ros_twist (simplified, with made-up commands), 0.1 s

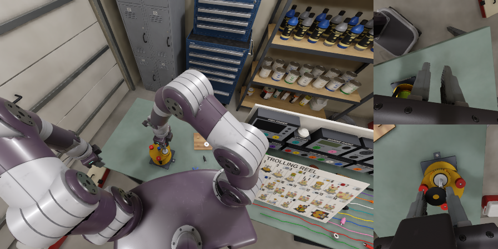R 344 29 220, 1 0 -100, -87 50 -1, 36. L 304 341 240, 0 0 -100, 87 50 0, 22. Base. Camera 9 -13 896, 53 -12 -84, -22 -98 0

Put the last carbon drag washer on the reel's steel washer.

right_twist: {linear: {x: -0.005, y: 0.012, z: -0.001}, angular: {x: 0.00, y: 0.00, z: 0.00}}
right_gripper: {position: 0.026}
left_twist: {linear: {x: 0.004, y: 0.001, z: -0.001}, angular: {x: 0.00, y: 0.00, z: 0.00}}
left_gripper: {position: 0.022}
cmd_vel: {linear: {x: 0.000, y: 0.000}, angular: {z: 0.00}}
